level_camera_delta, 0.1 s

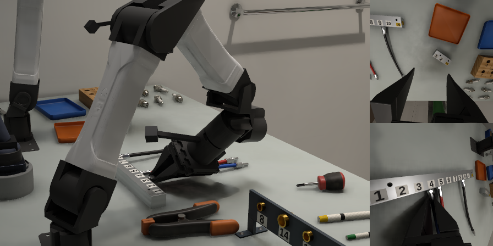R -50 460 1113, -58 72 37, -36 -64 68, 10. L -130 323 1419, -1 100 1, -34 -2 94, 75. Camera 1278, 1 30 95, 100 -2 0

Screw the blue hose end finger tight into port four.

R500500501475501487490 L500500500500500500500
